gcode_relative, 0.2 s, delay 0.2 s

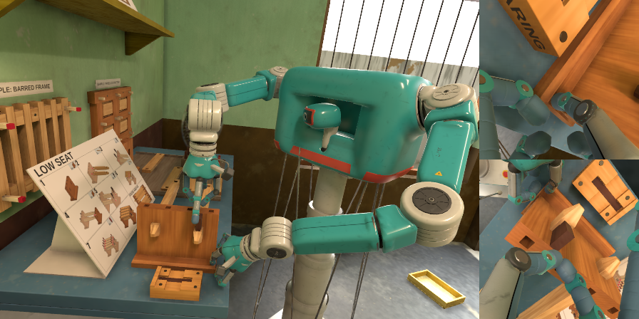R 520 -47 191, -3 -2 -100, 77 -64 -1, 0, tips 0 -6 121, 86 0 117, 0 5 120, -85 0 117. L 492 -8 30, 20 -71 -68, 81 -27 52, 5, tips 0 -1 123, 19 0 91, 0 -19 91, -19 0 91. Base. Camera 866 456 505, -64 -70 -31, -76 65 10

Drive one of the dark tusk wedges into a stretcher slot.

T1 G91 G1 X-0.8 Y-1.4 Z1.4 A0.0 B0.0 C-0.5 S18.7
T1 M100 (thumb) 0.0 -1.5 0.4
T1 M100 (index) 0.9 0.0 -0.6
T1 M100 (middle) 0.0 1.9 0.3
T1 M100 (ring) -1.5 0.0 -1.1
T2 G91 G1 X0.0 Y0.0 Z0.0 A0.0 B0.0 C0.0 S3.7
